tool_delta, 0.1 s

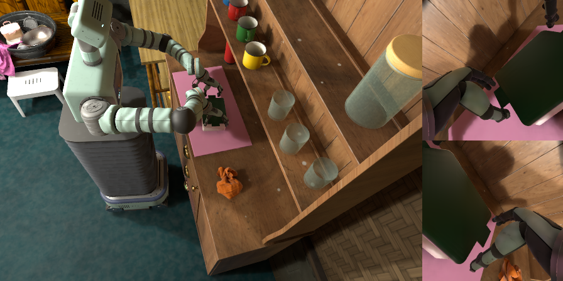R 104 1136 762, 4 97 -22, 100 -2 9, 81, tips 12 -10 103, 18 88 105, 3 90 105. L 87 1135 943, 0 100 -7, -99 -1 -11, 54, tips 13 -6 105, 18 -73 106, 4 -73 105. Base. Camera 1234, 6 86 51, 100 -7 0

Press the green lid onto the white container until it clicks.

R477492488t500500500i500501500m500500500 L522500489501497500501t500500500i500499500m500500500 B500500500
